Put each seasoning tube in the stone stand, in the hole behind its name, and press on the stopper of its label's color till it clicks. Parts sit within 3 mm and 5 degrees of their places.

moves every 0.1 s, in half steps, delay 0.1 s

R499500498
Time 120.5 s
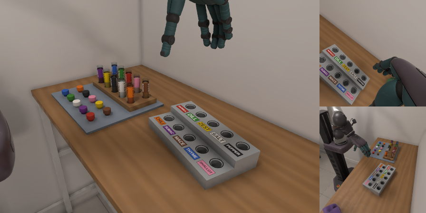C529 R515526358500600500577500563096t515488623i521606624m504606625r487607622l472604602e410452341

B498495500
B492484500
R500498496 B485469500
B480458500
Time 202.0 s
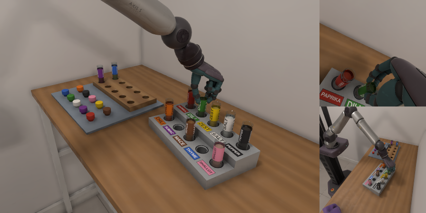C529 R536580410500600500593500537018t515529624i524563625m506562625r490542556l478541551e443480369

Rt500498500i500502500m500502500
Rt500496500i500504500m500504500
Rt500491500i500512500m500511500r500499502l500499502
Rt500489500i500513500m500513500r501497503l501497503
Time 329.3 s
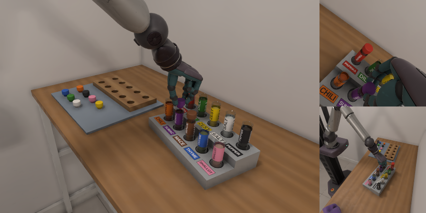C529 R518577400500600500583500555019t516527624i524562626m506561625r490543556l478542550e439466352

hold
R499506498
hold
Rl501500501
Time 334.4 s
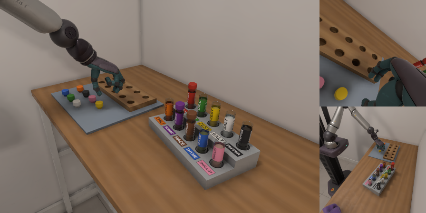C529 R452588436500600500584500555045t515517624i524576625m506577625r490540566l478539560e378480375

R467538515
hold
hold
hold
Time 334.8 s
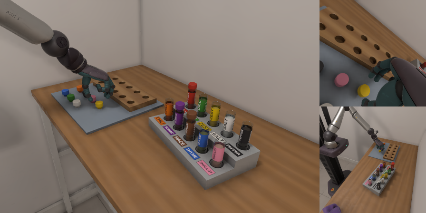C529 R446594439500600500584500555045t515517624i524576625m506577625r490540566l478539560e375485377

hold
R499512498t500504500i500495500m501496500
R499524498
R501532497t500504500i500495500m500496500
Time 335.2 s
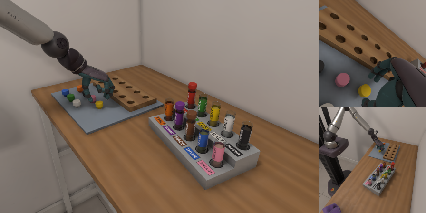C529 R446596439500600500584500555039t515520624i524573625m506574625r490540566l478539560e375485378

R501530497t500503500i500495500m500496500
R501520497t500503500i500495500m500496500
R501510497t500503500i500495500m500496500
Rt500503500i500495500m500496500
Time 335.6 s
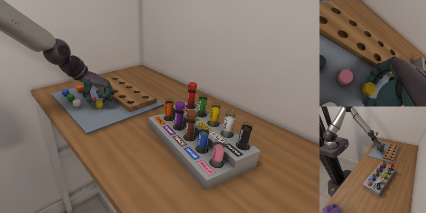C529 R447600439500600500584500555030t515523624i524567625m506569625r490540566l478539560e376487380

Rt500503500i500495500m500496500
Rt500503500i500495500m500496500
Rt500498501i500494500m500496501
Rt500498500i500500499m500496500
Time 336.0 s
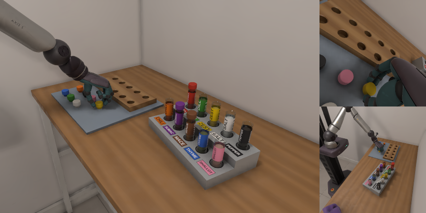C529 R447600439500600500584500555024t515524624i524562626m506564625r490540566l478539560e376487380

Rm500495500
Rm500495500
Rt500502500i500501500m500501500
Rt500512498i499496499m500497498r500500499l501500499
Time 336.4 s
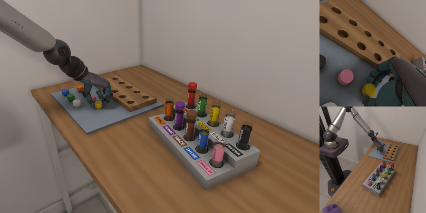C529 R447600439500600500584500555025t515522624i524563625m506560626r490540566l478539560e376487380

Rt501519495i499492498m499494496r500500497l501500497
R504488495t501514497i499494499
R513466491t501515496i499493498m499491496r500500497l501500497
R535442482t501517495i498491497m500490496r500500497l501500497
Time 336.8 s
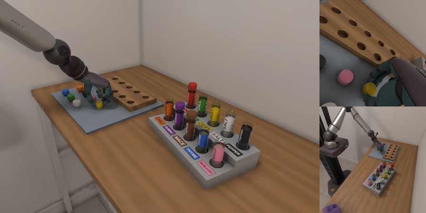C529 R447599439500600500583500555020t516526624i524562625m506561625r490540563l479539557e377486379

R563428469t501519495e545446470
R589426458t501521494i498490497m500489495r500500497l500500498e569440468
R604432453r500500497l500500498e585440469
R611438449t501522493m500488495l500500498e596444468
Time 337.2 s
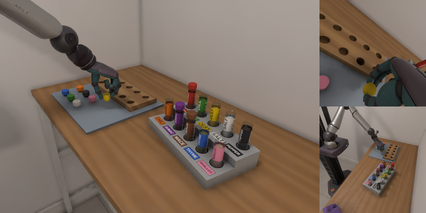C529 R460587433500600500584500555020t515526624i523561625m506561625r490540559l479539554e387477374

R615444449i499489496r500501498l500501498e598450467
R616448446t501523493e599458464
R618452445i498489496r499501499l500501499e598464463
R618454445t502524492m498487494r499501499l500501499e597470461
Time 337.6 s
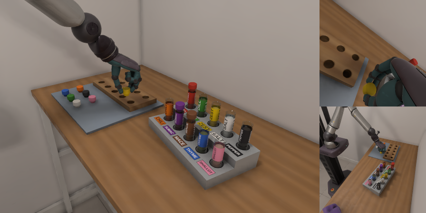C529 R477579426500600500583500555020t515526624i524560625m507561625r491541558l479540552e400470370

R620458444t502525492e594476460
R620460444i498489496r500501499l500501499e592484461
R623460445t502526492i498488496m500487494r500501499e589490463
R623462445e585494465
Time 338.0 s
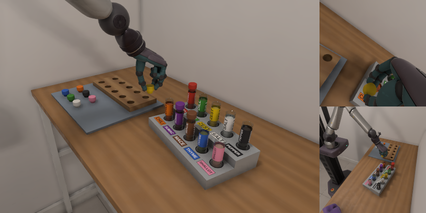C529 R500572416500600500583500555019t515526624i523561625m505561625r490542556l478542551e420465361

R622464444t502527491m500486494r500501499e582500467
R622468444i498487495
R622470444t502528490
R622476444m500485493
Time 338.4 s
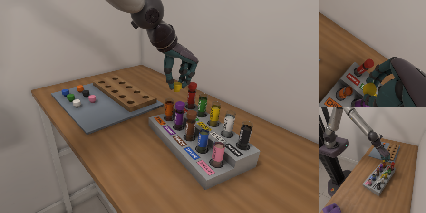C529 R518567408500600500583500555019t515527624i523561625m505561625r490543556l478542551e430465357

R623484443
R611500449
R587518459
R554526474
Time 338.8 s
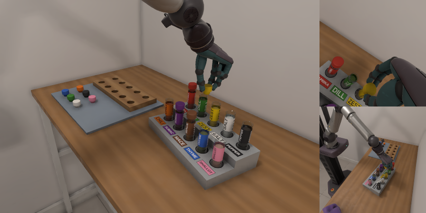C529 R538565399500600500583500555019t515527624i524561625m506561625r490543556l478542551e444469353

R527518486
hold
hold
hold
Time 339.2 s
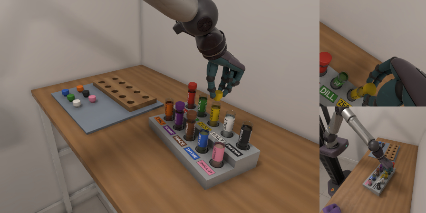C529 R543568397500600500583500555019t515527624i524561625m506561625r490543556l478542551e450472352

hold
hold
R496500497
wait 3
R500506500
R503514501
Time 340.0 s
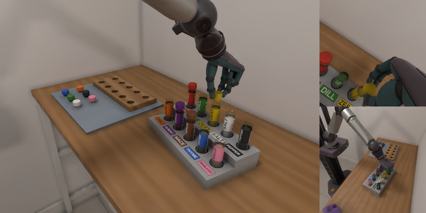C529 R543568397500600500583500555019t515527624i524561625m506561625r490543556l478542551e450472352

R503518501
R502518499
R499516498
R497516499
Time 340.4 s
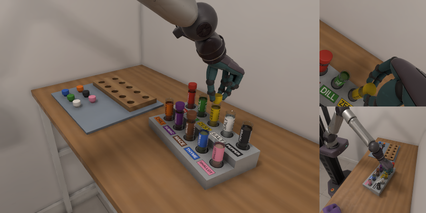C529 R543571397500600500583500555019t515527624i524561625m506561625r490543556l478542551e452473352

R497512499
hold
hold
hold
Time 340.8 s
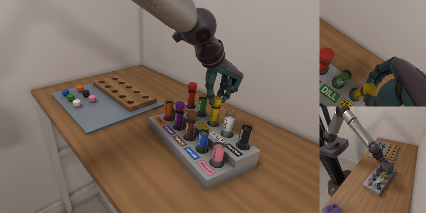C529 R543573397500600500583500555019t515527624i523561625m506561625r490543556l478542551e452474352

R499502498t503534486i497483493m499482491
R499506498t503536485i497482493m499481490
R499510498
R501514497
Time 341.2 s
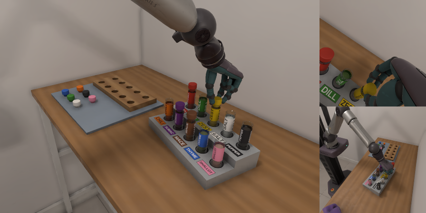C529 R543573398500600500583500555017t515527624i523561625m501558624r490543556l478542551e452474352

R501518497
R498524496
R498526496i497481492
R496528497
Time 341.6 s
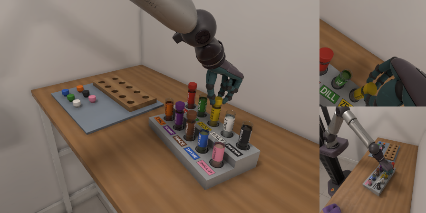C529 R544574398501600500584499555017t515528624i523561625m501558624r490543556l478542551e453474352

R496528497t505536484i497482493m504485493
hold
hold
hold
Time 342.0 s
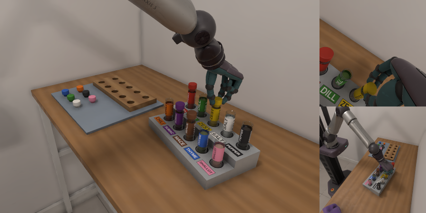C529 R544574398501600500584499555018t516528624i523561625m504559624r490543556l478542551e453475352

R496512497t502528490i498486495m501488494
R496498497t500510498i500495499m501496499
R496496497t500499500i500501500m500501500
Rt500497500i499503500m500503500
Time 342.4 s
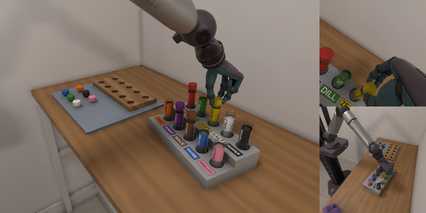C529 R543574398500600500583500555019t516527624i524562625m504560625r490543556l478542551e453474352

Rt500496500i499505500m499505500
Rt499489500i500514500m500517500r500500503l500498504
Rm502516500r500499503l500499503
Rt499495500i500508500m502510500r500498507l501498506
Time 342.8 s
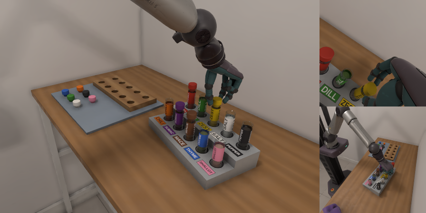C529 R543574397500600500583500555038t516519624i523572626m503571625r490542557l478540553e453474352

Rm502502500r500499503l501499504
R496484500t500502500l500500503
R490460503i501499500r500500502l500500502
R464446514
